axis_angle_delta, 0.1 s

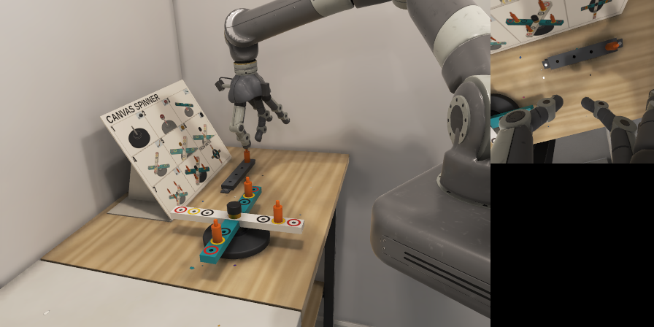R 674 -32 147, 0 -4 -100, 25 -97 4, 31, tips 0 -28 176, 30 125 157, 0 26 178, -30 125 157. Base. Camera -154 606 508, 74 -55 -39, -61 -79 -6

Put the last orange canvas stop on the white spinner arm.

position: 5.5 -3.0 -1.4; rotation: -0.42 -0.90 -0.11 1.0; gripper: 3.1; thumb: 0.0 0.0 0.0; index: 0.0 -0.1 0.1; middle: 0.0 0.0 0.0; ring: 0.0 0.1 -0.1
base: 0.0 0.0 0.0
